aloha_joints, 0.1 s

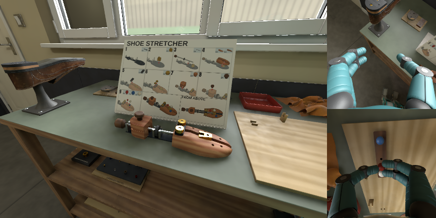R joints 87 100 -111 74 -61 58 7, 372 -645 64, -1 1 -100, -90 43 1, 6, tips 0 -14 130, 12 9 132, -12 9 132. L joints 60 87 -31 126 -117 84 -21, 507 349 259, 60 16 -78, 26 -97 0, 69, tips 0 44 145, 12 -43 147, -12 -43 147. Torso joints 459. Base. Head -7 28. Camera 197 -11 253, 88 -11 -46, -12 -99 0
[1.044, 1.519, -0.541, 2.195, -2.047, 1.471, -0.364, 0.55, 0.000, 0.044, 0.145, 0.012, -0.043, 0.147, -0.012, -0.043, 0.147, 1.522, 1.739, -1.937, 1.296, -1.056, 1.008, 0.127, 0.04, 0.000, -0.014, 0.130, 0.012, 0.009, 0.132, -0.012, 0.009, 0.132, 0.459, 0.000, 0.000, 0.000, -0.121, 0.480]

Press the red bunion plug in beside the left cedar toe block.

[1.044, 1.519, -0.541, 2.195, -2.047, 1.471, -0.364, 0.55, 0.000, 0.044, 0.145, 0.012, -0.043, 0.147, -0.012, -0.043, 0.147, 1.522, 1.738, -1.937, 1.295, -1.056, 1.009, 0.126, 0.00, 0.000, -0.007, 0.126, 0.012, 0.003, 0.128, -0.012, 0.002, 0.128, 0.459, 0.000, 0.000, 0.000, -0.120, 0.480]
